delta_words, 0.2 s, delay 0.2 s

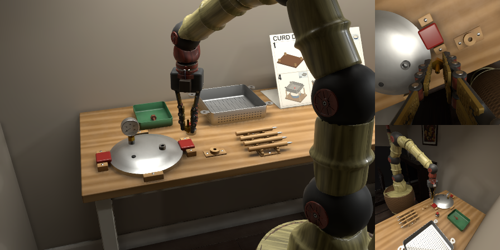R -9 545 1014, 0 100 1, 99 0 -16, 19. Base. Camera 664, -1 48 88, 100 2 0

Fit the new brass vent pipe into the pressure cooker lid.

R left 44 near 6 ccw 18 close 9 B500500500
